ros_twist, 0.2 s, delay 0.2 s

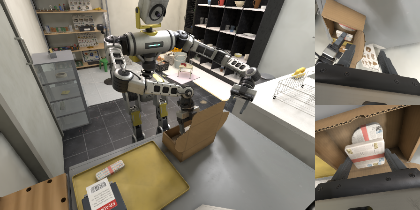R 522 -2 888, 34 3 -94, -9 100 0, 81. L 564 230 983, 28 -71 -64, 93 36 0, 60. Base. Camera 949 -432 1451, -72 40 -57, 47 88 2

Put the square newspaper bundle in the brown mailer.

right_twist: {linear: {x: 0.002, y: 0.002, z: -0.052}, angular: {x: 0.00, y: 0.00, z: 0.00}}
right_gripper: {position: 0.076}
left_twist: {linear: {x: 0.000, y: 0.000, z: 0.000}, angular: {x: 0.00, y: 0.00, z: 0.00}}
left_gripper: {position: 0.060}
cmd_vel: {linear: {x: 0.000, y: 0.000}, angular: {z: 0.00}}
